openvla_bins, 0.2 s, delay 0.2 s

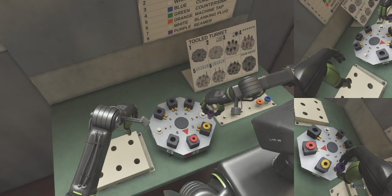R 281 62 894, 10 62 78, -88 -30 36, 25, tips 15 26 124, 23 67 125, 6 66 125, -10 43 56, -22 41 51. L -59 97 769, 10 62 78, -18 78 -60, 58, tips 15 -10 125, 24 -83 126, 6 -83 125, -10 -40 66, -21 -40 59. Base. Camera 929, -10 -62 -78

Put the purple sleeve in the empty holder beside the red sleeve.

95 140 116 126 120 120 28 128 128 128 128 128 128 128 128 128 128 128 128 128 128 128 128 128 128 128 128 128 154 128 128 128 128 128 128 128 128 128 128 128 128 128 128 128 128 128 128
